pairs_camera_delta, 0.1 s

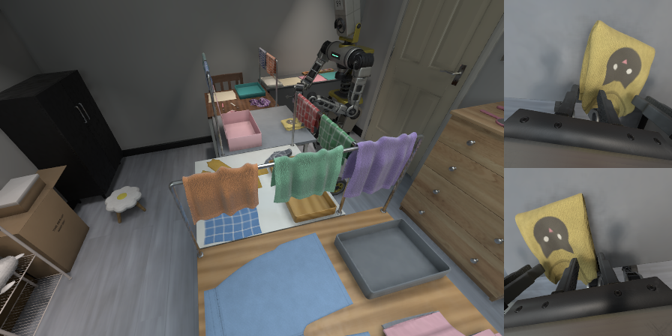R 342 -415 1658, -8 90 43, -17 -44 88, 35. L 369 -336 1560, -16 64 75, -21 -76 61, 36. Base. Camera 1583, -6 -77 -64

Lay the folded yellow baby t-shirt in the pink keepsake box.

R: position x=+1 y=+10 z=+7 rotation rx=+0.1 ry=+0.0 rz=-0.3 | L: position x=+0 y=+9 z=+8 rotation rx=+0.1 ry=+0.2 rz=-0.1
